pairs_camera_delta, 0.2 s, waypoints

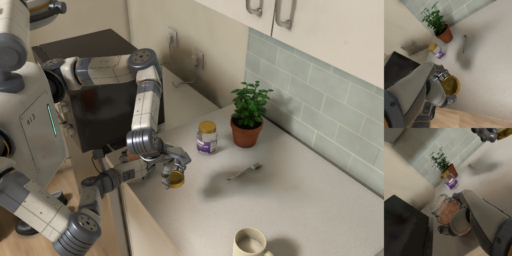R -179 81 1236, 1 -42 91, 100 1 0, 59, tips 15 9 125, 21 83 125, 4 83 125, -12 91 122, -28 88 109. L -52 139 1037, 0 81 59, -47 52 -72, 52, tips 14 -16 124, 22 -83 126, 4 -83 125, -12 -76 122, -27 -78 109. Camera 857, 0 -80 -60

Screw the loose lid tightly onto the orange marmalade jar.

R: position x=+0 y=+0 z=+0 rotation rx=+0.0 ry=+0.0 rz=+0.1 grip=-18 thumb thumb_x=+2 thumb_y=+27 thumb_z=-5 index index_x=+0 index_y=-13 index_z=-1 middle middle_x=+0 middle_y=-6 middle_z=-2 ring ring_x=+0 ring_y=-4 ring_z=+0 little little_x=+0 little_y=-2 little_z=+1 | L: position x=-7 y=-29 z=-23 rotation rx=+0.1 ry=-6.5 rz=-4.9 grip=-15 thumb thumb_x=+4 thumb_y=-43 thumb_z=-15 index index_x=-1 index_y=+31 index_z=-7 middle middle_x=+0 middle_y=+13 middle_z=-2 ring ring_x=+0 ring_y=+0 ring_z=+0 little little_x=+0 little_y=+0 little_z=+0
